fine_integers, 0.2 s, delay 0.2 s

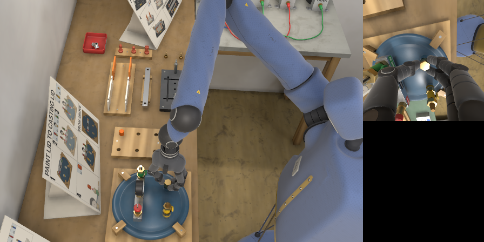R 575 31 81, 0 0 -100, -100 7 0, 12, tips 0 -18 176, 15 17 177, -15 17 178. Base. Camera 467 826 1389, 6 -63 -77, -98 -19 7
57481,3079,8070,-21376,22995,37,1228,0,-1756,17600,1517,1719,17742,-1517,1724,17752,0,0,0

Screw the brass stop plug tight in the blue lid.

57353,2852,8067,-11151,29344,69,0,0,1009,16208,1517,-337,16855,-1517,-344,16856,4,-4,1
